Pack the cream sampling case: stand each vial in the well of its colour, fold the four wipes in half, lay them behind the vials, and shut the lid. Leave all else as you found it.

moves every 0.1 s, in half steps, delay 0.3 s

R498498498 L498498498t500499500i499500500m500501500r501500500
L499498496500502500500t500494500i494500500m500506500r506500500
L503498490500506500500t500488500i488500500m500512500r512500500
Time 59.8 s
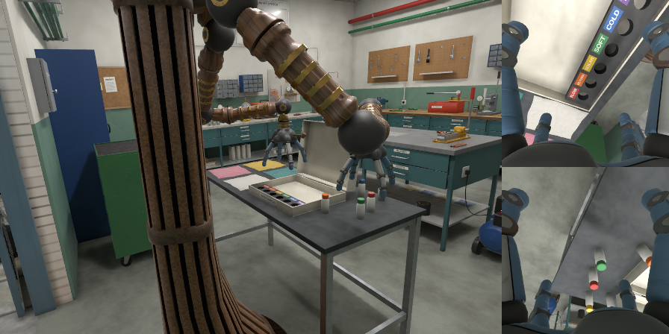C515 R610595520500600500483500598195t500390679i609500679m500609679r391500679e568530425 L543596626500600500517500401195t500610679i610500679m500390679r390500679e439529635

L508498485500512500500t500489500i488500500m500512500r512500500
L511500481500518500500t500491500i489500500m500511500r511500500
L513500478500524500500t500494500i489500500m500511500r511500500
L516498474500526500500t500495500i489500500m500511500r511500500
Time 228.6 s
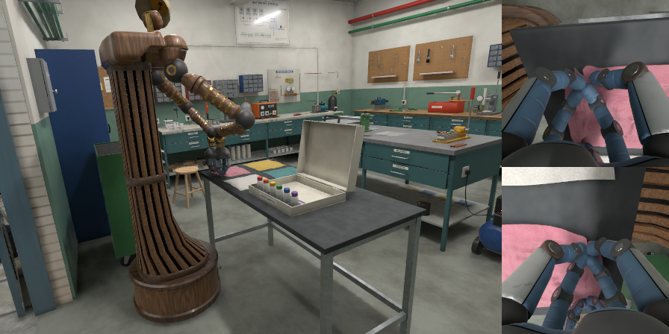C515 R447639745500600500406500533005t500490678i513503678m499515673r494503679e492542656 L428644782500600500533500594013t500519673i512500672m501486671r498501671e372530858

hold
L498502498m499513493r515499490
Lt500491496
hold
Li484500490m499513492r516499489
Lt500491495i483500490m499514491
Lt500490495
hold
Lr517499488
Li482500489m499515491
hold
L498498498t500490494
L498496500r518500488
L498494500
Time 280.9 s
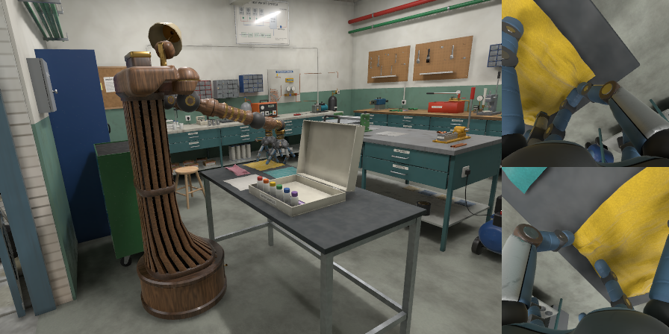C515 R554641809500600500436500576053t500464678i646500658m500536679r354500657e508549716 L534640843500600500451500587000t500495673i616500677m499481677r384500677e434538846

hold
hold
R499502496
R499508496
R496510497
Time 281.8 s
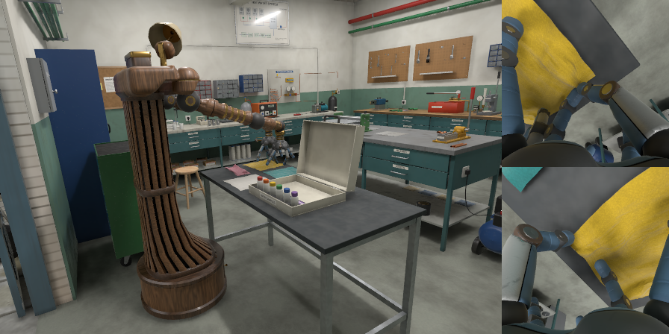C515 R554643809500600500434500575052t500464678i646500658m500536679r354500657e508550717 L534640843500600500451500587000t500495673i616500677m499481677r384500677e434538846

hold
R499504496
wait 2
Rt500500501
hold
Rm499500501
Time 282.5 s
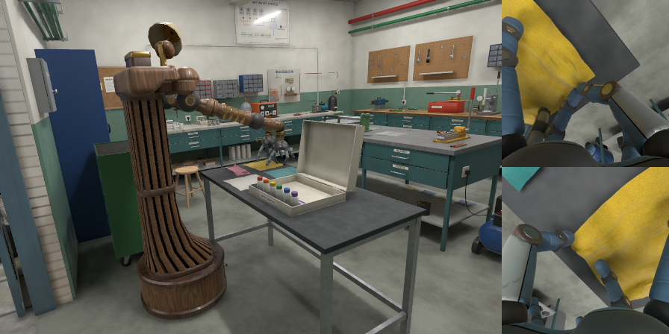C515 R554643809500600500434500575052t500464679i646500658m500536679r354500657e507550717 L534640843500600500451500587000t500495673i616500677m499481677r384500677e434538846

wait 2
Rt500501500m499499500
Rt500506500m500495500
hold
R498504498m500494500
R499504496500500500500t500506499m500493499
Rt500506499
Rt500505500m500493500
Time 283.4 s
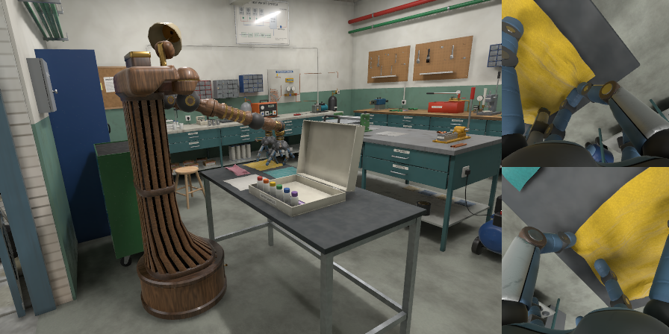C515 R553643809500600500434500575046t500469679i646500658m500534679r354500657e507550717 L534640843500600500451500587000t500495673i616500677m499481677r384500677e434538846

Rt500504500m500494499
R503506492t500504500m500493499
Rt500505500m500492499
Rt500505500
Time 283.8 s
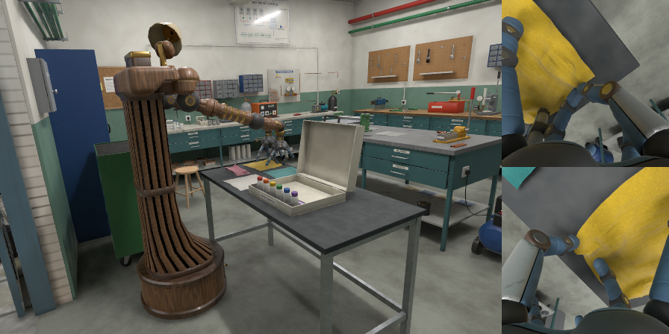C515 R553643810499600501434499575037t500475679i646500658m500532680r354500657e507550717 L534640843500600500451500587000t500495673i616500677m499481677r384500677e434538846

R501506492t500505500m499492499
R501506492t500505500m499491499
Rt500505500m499491498
Rt500505500m499490498
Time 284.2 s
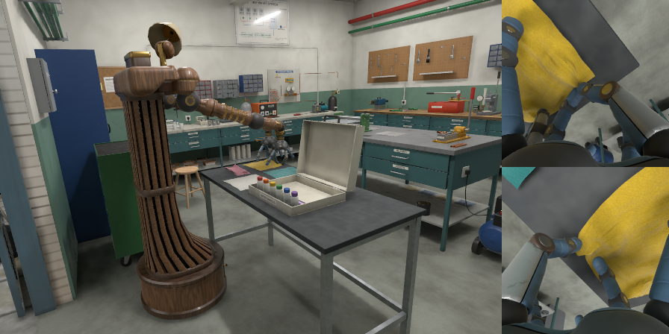C515 R553643810499600501434499575030t500480679i646500658m501530680r354500657e507550717 L534640843500600500451500587000t500495673i616500677m499481677r384500677e434538846

Rt500506500m499490498
R503506492t500506500 Lt500489493
R501504492t500506499m500491498
Rt500506499m500490498 Lm501522486
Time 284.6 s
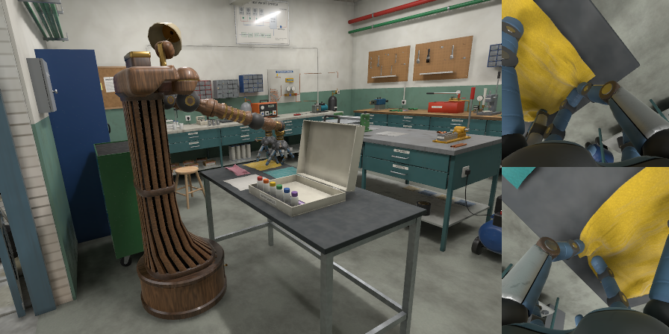C515 R553643809499600501434499575021t500486679i646500658m500526681r354500657e507550717 L534640843500600500451500587000t500495673i616500677m499481677r384500677e434538846

Rt500506499m500492498
R499498496500500500500t500505501m500492499 Lt500507506i530500480m501498502r470500480
Rt500505501m500492499 Lm501501502
Rm500492498 Lt500510504
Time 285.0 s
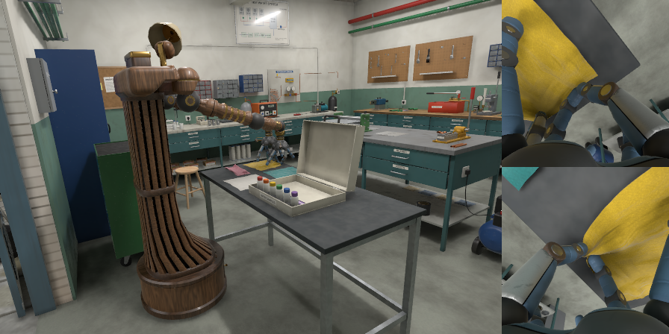C515 R553643809499600501434499575008t500493679i646500658m500520680r354500657e507550717 L534640843500600500451500587000t500495674i616500677m499482677r384500677e434538846

R496500497t500504498m500493496 Lm500504501
Rt500507497i497500503m500490494r505500504 Lm500505500
Rt500508496i495500504m499487493r507500506 Lm500505500
Rt500516492i494500505m499477487r508500506 Lm500506499
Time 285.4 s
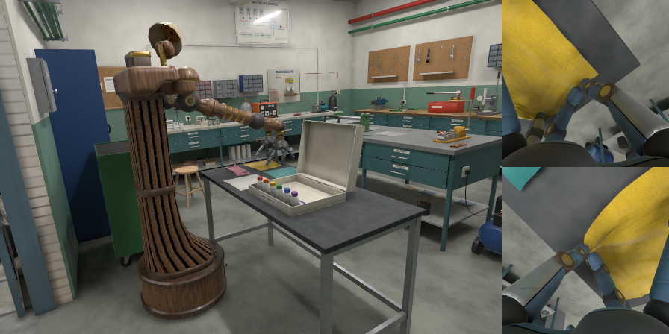C515 R554642809499600501434499575002t500496681i646500658m501518682r354500657e508550716 L535640842500600500451500587001t500503679i644500659m500482679r356500659e434538846

Rt500523486i492500506m499467479r508500506 Lm500505500
Rt500524485i492500506m499466477r508500506 Lm500505500
Ri492500506r508500505 Lm500506500
Ri492500505r508500505 Lt500495497i500500501m500508495r501500501
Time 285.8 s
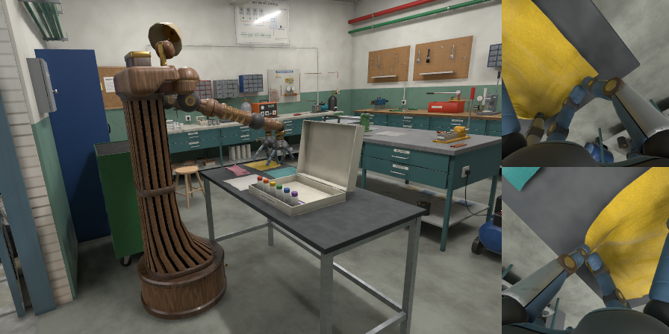C515 R553643809499600501434499575000t500497681i641500662m501517681r361500663e508550716 L534640843500600500451500587000t500506679i645500658m500488679r355500658e434538846

Ri492500505r508500505 Lt500491495i494500505m500513492r506500505
Ri492500505r508500505 Lt500496498i492500506m500505497r508500506
Ri492500505r508500505 Li492500506m500505497r508500506
Ri491500505r509500504 Li493500506m500505497r506500505
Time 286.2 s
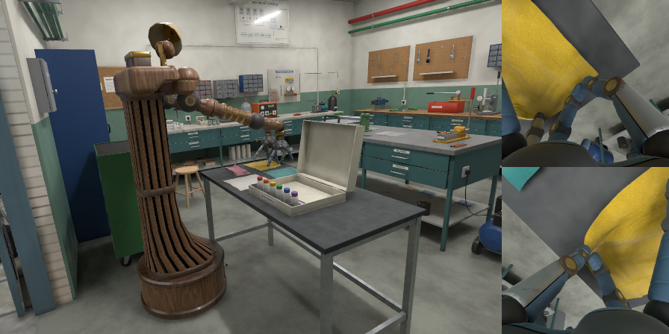C515 R553643809499600501434499575000t500498680i631500669m501517681r370500669e508550716 L534640843500600500451500587000t500506679i646500658m500491679r355500658e434538846

Rr508500504 Lt500497498i495500504m500505497
Ri495500502 Li494500504r504500503
Ri496500501 Lr505500504
Ri496500501 Lm500504497r504500503
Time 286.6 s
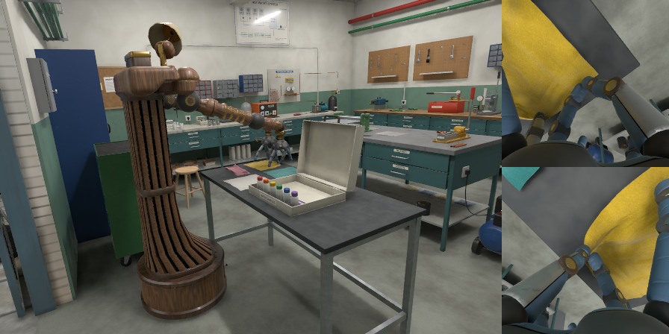C515 R553643809499600501434499575000t500498680i620500675m501517681r382500676e508550716 L534640843500600500451500587000t500506679i636500666m500490679r364500665e434538846

Lt500498498
L496498497500498500500t500499499i501500500m500503498r500499500
L496498497500492500500t500508500i506500496m500495499r494500496
L496498497500486500500t500517501i511500492m500485500r488500491
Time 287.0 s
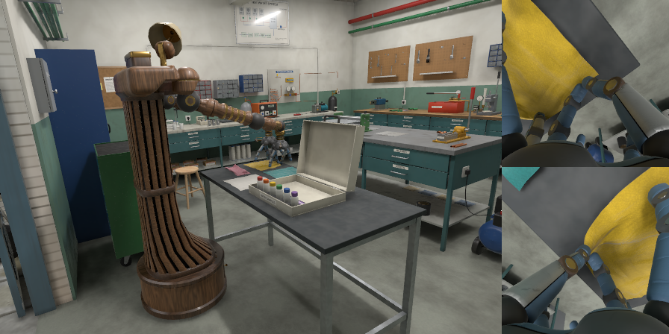C515 R553643809499600501434499575000t500498680i615500677m501517681r384500677e508550716 L534640843500600500451500587000t500506678i631500668m500490679r368500668e434538846

L496498497500480500500t500520501i513500490m500481501r487500490
L494498497500474500500t500516500
L492498497500468500500t500508500m500492501
L492498497500466500500
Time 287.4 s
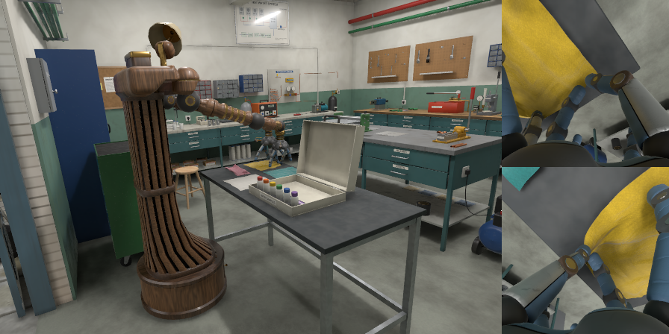C515 R553643809499600501434499575000t500498680i615500677m501517681r384500677e508550716 L534640842500600500445500583014t500517679i639500663m500483678r361500663e434538847

L492498497500466500500e505500495
L492498497500466500500t500499500
L494496497500466500500
L495496495500468500500
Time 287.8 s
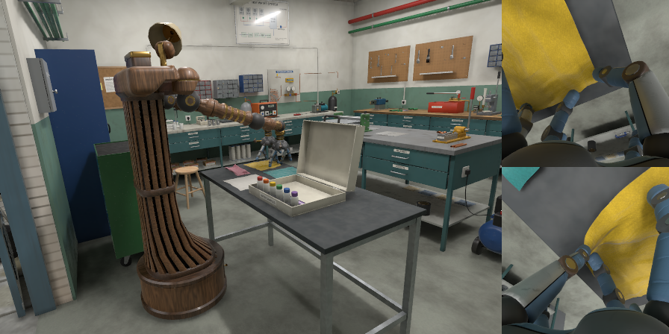C515 R553643809499600501434499575000t500498680i615500677m501517681r384500677e508550716 L533640842500600500426500567037t500529679i646500657m500472679r354500658e433539847

L495496495500468498500
L492498497500466498500
L492498499500466500500
L494498497500466500500e509502491
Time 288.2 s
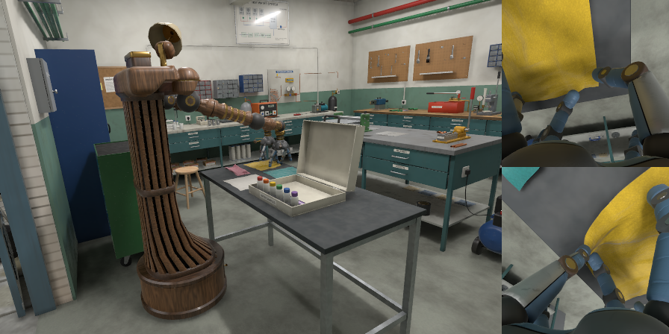C515 R553643809499600501434499575000t500498680i615500677m501517681r384500677e508550716 L532640842500600500411500546036t500528679i646500657m500472679r354500658e432538849

L494498497500466500500
L494498497500468500500
L494498497500468500500
L496500497500470500500
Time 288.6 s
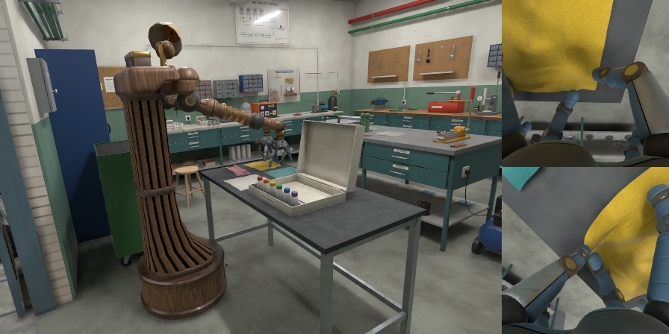C515 R553643809499600501434499575000t500498680i615500677m501517681r384500677e508550716 L531639842500600501402500521036t500528679i646500657m500472679r354500658e430538850

L494502497500478500500
L493502495500486500500e505502495
L494502497
L498502498
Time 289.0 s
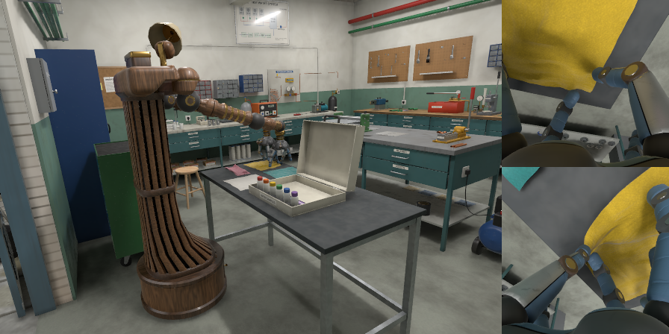C515 R553643809499600501434499575000t500498680i615500677m501517681r384500677e508550716 L530640842500600501400500497036t500528679i646500657m500472679r354500658e430539850

hold
hold
L498498498
hold
